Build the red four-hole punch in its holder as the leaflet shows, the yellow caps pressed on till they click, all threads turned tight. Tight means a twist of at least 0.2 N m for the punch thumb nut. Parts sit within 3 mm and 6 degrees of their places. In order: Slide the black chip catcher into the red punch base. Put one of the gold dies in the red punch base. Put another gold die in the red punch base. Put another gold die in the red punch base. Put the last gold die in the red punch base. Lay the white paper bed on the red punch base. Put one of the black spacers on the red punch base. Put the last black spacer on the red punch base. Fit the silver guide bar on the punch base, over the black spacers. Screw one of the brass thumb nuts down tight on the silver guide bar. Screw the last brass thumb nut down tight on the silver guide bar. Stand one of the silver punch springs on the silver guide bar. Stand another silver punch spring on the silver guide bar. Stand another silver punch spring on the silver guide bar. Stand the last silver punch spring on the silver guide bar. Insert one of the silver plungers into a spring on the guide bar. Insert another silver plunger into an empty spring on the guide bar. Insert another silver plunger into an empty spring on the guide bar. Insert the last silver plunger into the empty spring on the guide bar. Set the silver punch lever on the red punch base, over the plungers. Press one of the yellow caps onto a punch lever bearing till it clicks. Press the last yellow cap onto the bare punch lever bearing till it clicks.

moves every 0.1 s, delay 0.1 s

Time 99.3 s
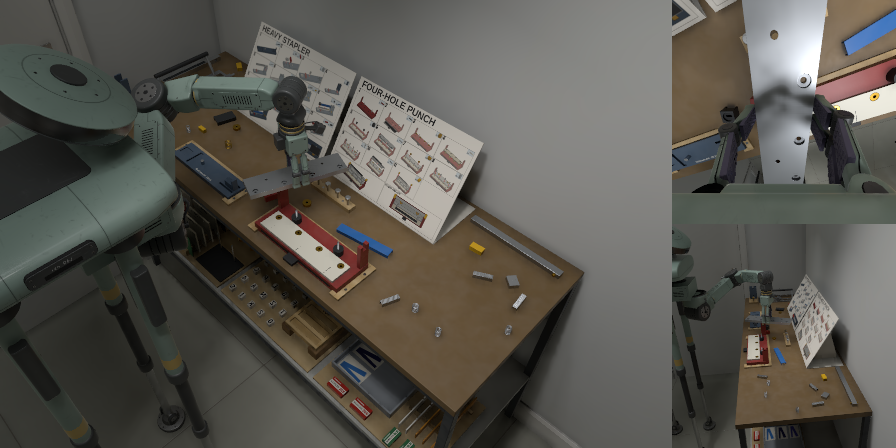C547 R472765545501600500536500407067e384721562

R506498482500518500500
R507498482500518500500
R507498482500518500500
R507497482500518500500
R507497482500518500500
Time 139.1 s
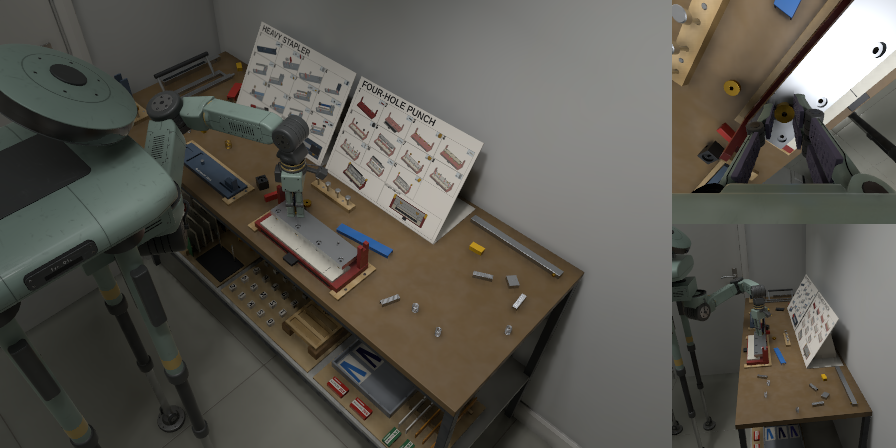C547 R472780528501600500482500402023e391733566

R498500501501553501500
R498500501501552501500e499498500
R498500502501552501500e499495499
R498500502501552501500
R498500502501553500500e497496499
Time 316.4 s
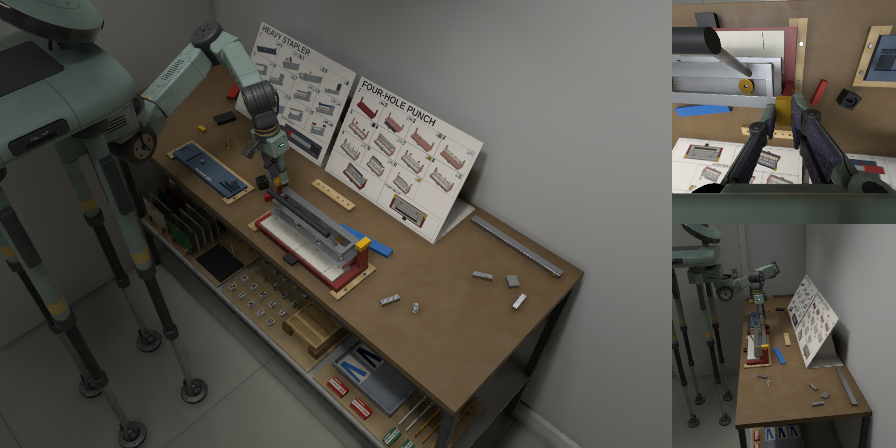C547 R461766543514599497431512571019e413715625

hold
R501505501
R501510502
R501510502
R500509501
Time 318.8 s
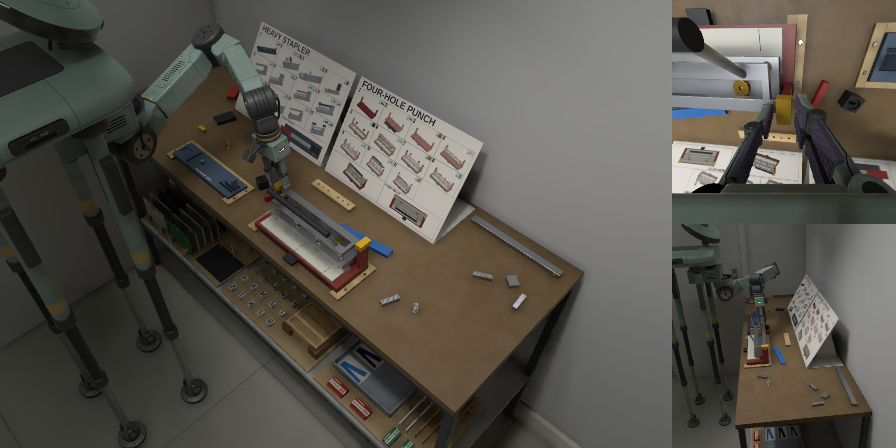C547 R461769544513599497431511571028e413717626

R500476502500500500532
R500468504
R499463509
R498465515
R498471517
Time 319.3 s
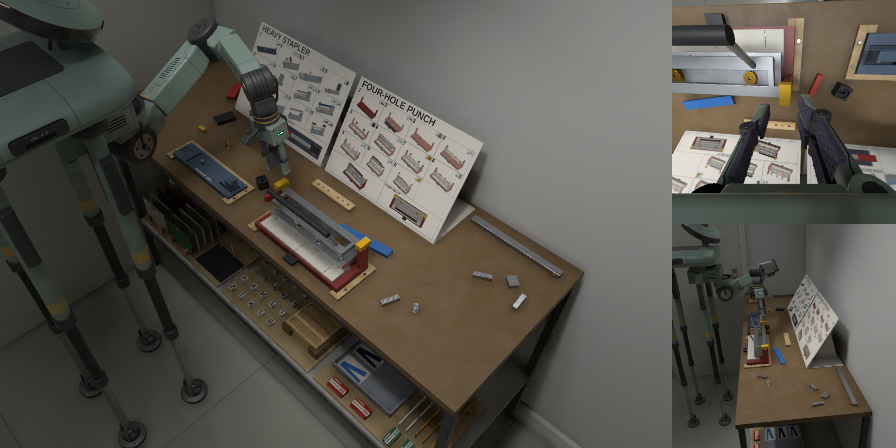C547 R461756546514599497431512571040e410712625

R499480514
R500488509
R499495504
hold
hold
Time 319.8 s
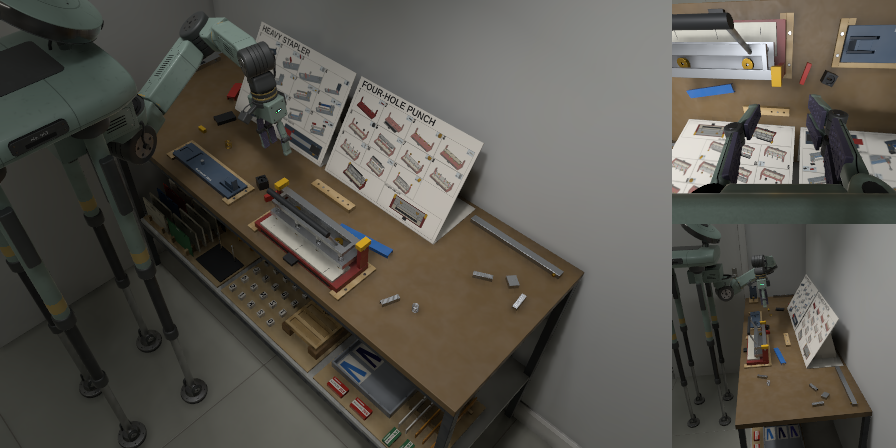C547 R461746552513599497431512571060e406709627

hold
hold
hold
hold
hold
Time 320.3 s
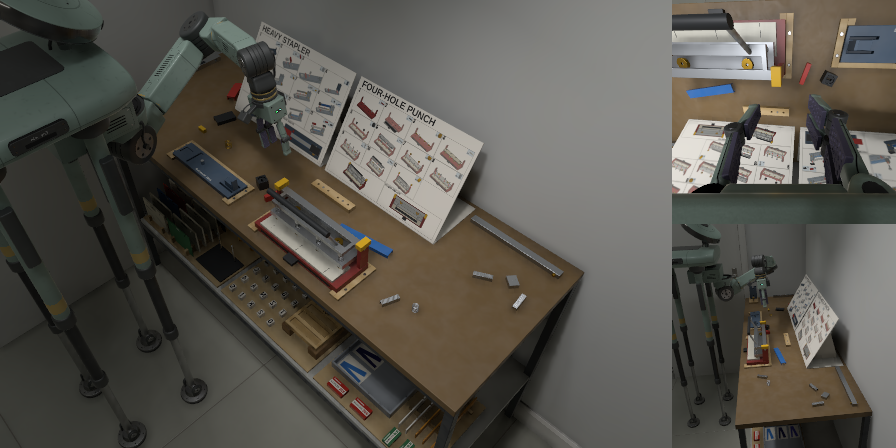C547 R460746552513599497431511571060e406709627

hold
hold
hold
hold
hold
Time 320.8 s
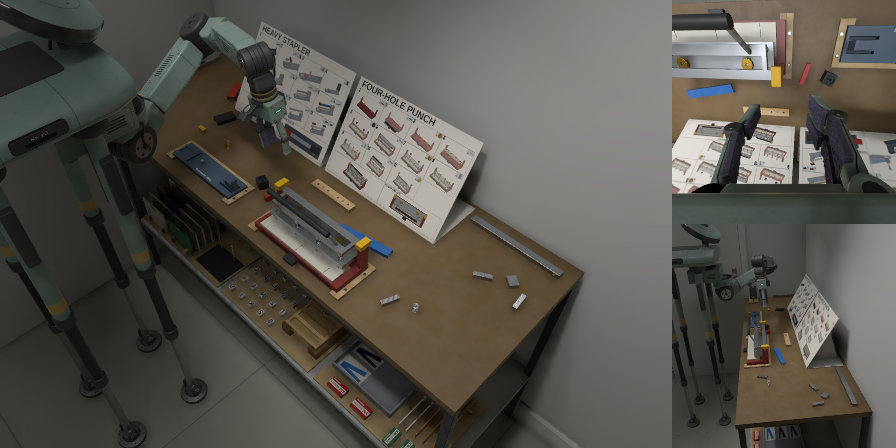C547 R460746552513599497431511571060e406709627

done
